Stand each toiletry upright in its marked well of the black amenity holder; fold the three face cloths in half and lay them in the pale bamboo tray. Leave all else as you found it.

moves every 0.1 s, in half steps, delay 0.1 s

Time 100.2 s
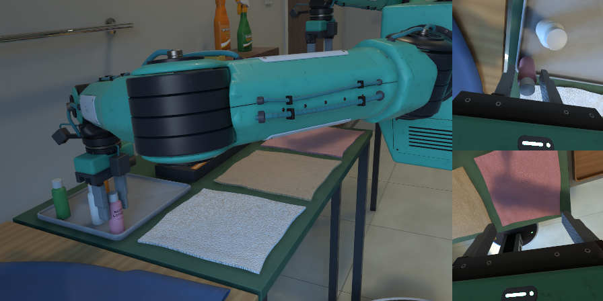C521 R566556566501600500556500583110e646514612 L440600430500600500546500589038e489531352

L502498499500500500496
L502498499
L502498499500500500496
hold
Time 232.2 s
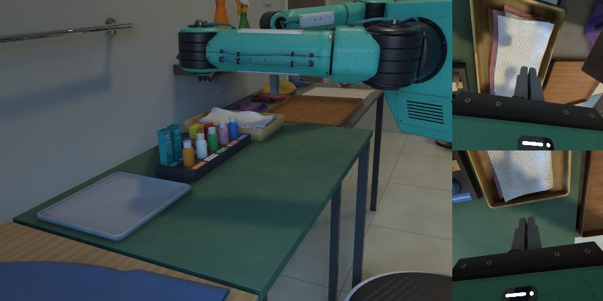C521 R534579584500600500547500588002e621522619 L487578602517592534542462582002e485530491

R518480476 L513478477484500508500
R512486482 L508484483489502505500
R508492490 L505490489493502504500
R504496495 L504494495497500502500
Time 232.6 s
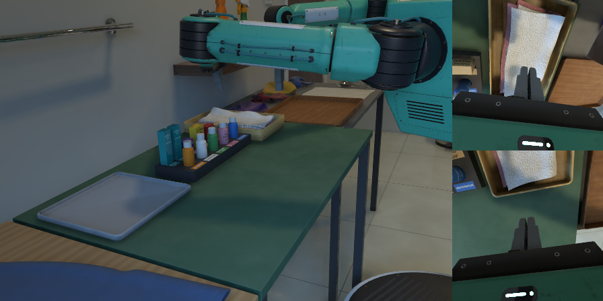C521 R537575580500600500547500588002e622519619 L489574598512596524544473585002e486524492

hold
hold
R506496498500502500540 L508496495498500501540
R512492497500502500540 L513492487498502501540
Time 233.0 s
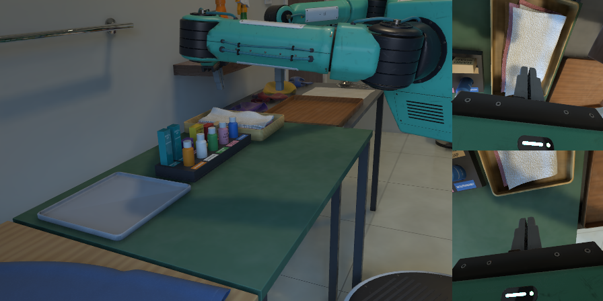C521 R537575580500600500547500588002e622519619 L489574597512597523544474586004e486524492

R523486495500502500540 L521484477498502501540e497490485
R531482492500504500540 L530478466497502502540e497482481
R538476489500506500540 L540472455495504503540e496480476
R544472488500508500540 L546466446493504504540
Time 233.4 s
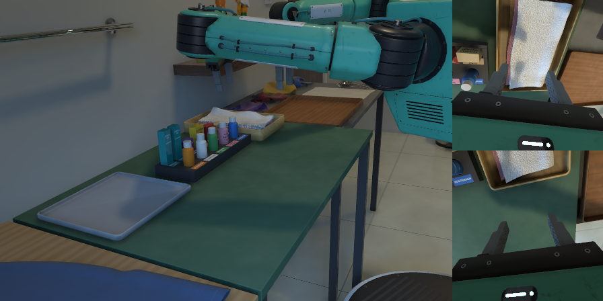C521 R542572578500600500549500587077e625517620 L494571591511597520546477586074e485521488

R549472487500508500525 L549464439493506504528
R553472489500508500500 L549466437493506504500
R553472489500508500500 L547468433493506504500
R552472492500508500500 L543470431492506505500e498480463
